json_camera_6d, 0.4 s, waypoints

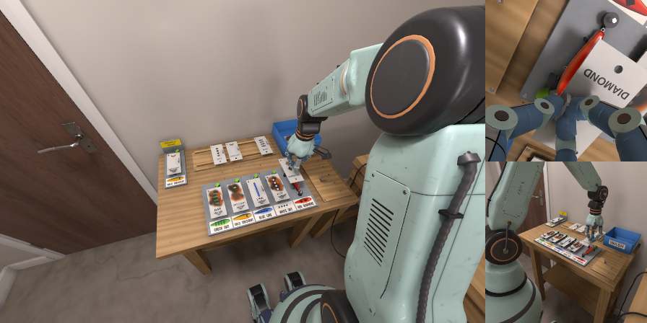R 203 13 694, 3 65 76, -96 23 -16, 0, tips 0 -11 147, 5 4 146, -6 3 146. Base. Head -16 50. Camera 621, 0 -64 -77
{"arm": {"position": [0.203, 0.013, 0.694], "rotation": [0.281, 0.726, -0.627, -0.959, 0.231, -0.163], "gripper": 0.000, "thumb": [0.000, -0.011, 0.147], "index": [0.005, 0.004, 0.146], "middle": [-0.006, 0.003, 0.146]}, "base": [0.000, 0.000, 0.000], "head": [-0.279, 0.872]}

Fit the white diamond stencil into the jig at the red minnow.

{"arm": {"position": [0.228, 0.052, 0.699], "rotation": [0.289, 0.719, -0.632, -0.957, 0.239, -0.165], "gripper": 0.000, "thumb": [-0.001, 0.004, 0.139], "index": [-0.007, -0.008, 0.135], "middle": [0.005, -0.008, 0.137]}, "base": [0.000, 0.000, 0.000], "head": [-0.281, 0.870]}
